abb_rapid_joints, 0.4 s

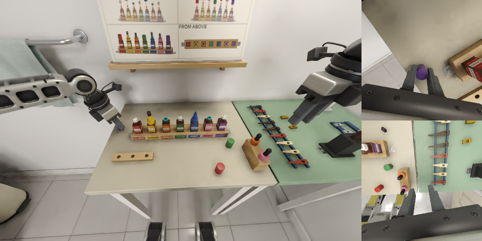R joints 123 75 -105 119 -74 100 -148, 349 -319 172, 1 0 -100, 21 -98 0, 30. L joints 90 59 -98 103 88 -72 2, 466 256 25, 13 -12 -98, -67 -74 0, 24. Torso joints 369. Base. Head 0 45. Camera 121 0 394, 71 0 -71, 0 -100 0
T_ROB_R: MoveAbsJ [123.0,74.8,-104.7,119.2,-74.2,100.5,-147.6], vmax, fine, tool0;
T_ROB_R: g_MoveTo 29.5;
T_ROB_L: MoveAbsJ [90.2,58.6,-98.1,102.8,88.2,-72.2,2.0], vmax, fine, tool0;
T_ROB_L: g_MoveTo 23.8;
Set_torso [368.5];
Set_base [0.0,0.0,0.0];
Set_head [-0.2,45.0];

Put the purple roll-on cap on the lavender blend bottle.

T_ROB_R: MoveAbsJ [123.1,74.9,-104.7,119.2,-74.2,100.5,-147.6], vmax, fine, tool0;
T_ROB_L: MoveAbsJ [91.8,58.7,-97.0,104.1,89.2,-74.3,2.3], vmax, fine, tool0;
T_ROB_L: g_MoveTo 0.4;
Set_base [0.1,0.1,0.0];
